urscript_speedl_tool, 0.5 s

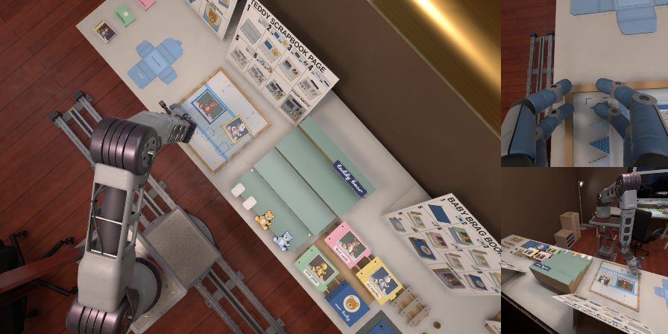R -346 1159 292, -42 81 40, 76 8 65, 30, tips 18 -23 147, 18 23 147, -18 21 145, -18 -23 146. Base. Camera 1192, -1 100 6, 100 1 0

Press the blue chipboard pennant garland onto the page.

speedl(in_tool([-0.118, 0.002, -0.109, 0.01, -0.01, 0.00]), a=5)
rq_move(194)
set_thumb([0.000, 0.000, 0.000])
set_index([0.000, 0.000, 0.000])
set_middle([0.000, -0.001, -0.001])
set_ring([0.000, 0.000, 0.000])
set_base([0.000, 0.000, 0.000])
